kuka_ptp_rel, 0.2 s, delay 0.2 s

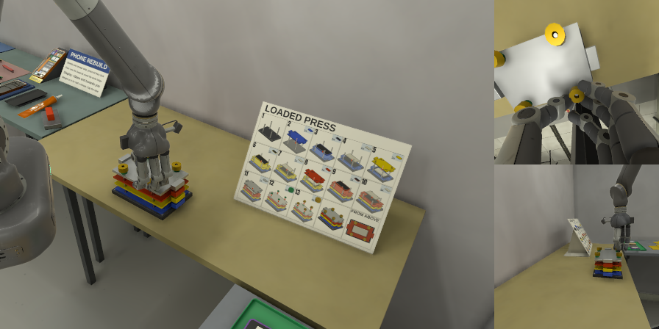R joints -74 41 -44 129 46 40 53, 377 227 116, -4 -1 -100, 23 -97 0, 13, tips 0 -20 174, 30 10 177, 0 17 178, -30 -5 171. Torso joints 856. Base. Camera 231 -630 794, 37 72 -58, 91 -41 7

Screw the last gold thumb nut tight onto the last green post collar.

PTP_REL {A1 -2.92, A2 2.72, A3 -3.55, A4 0.02, A5 3.89, A6 3.71, A7 16.77}
GRIP(0.0)
